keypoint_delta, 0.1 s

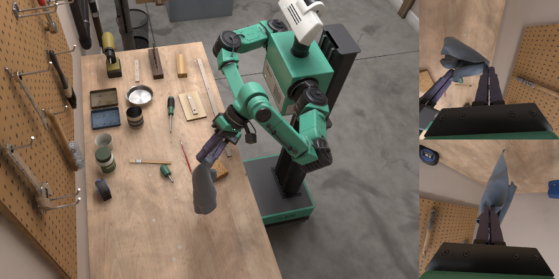R 32 1017 658, -52 43 -74, 84 11 -53, 2. L 7 889 602, -59 74 -33, -60 -67 -44, 2. Camera 2134, 3 80 60, 100 -3 0

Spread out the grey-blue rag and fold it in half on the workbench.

R482495501499495499491495504 L485509482505504500495497502
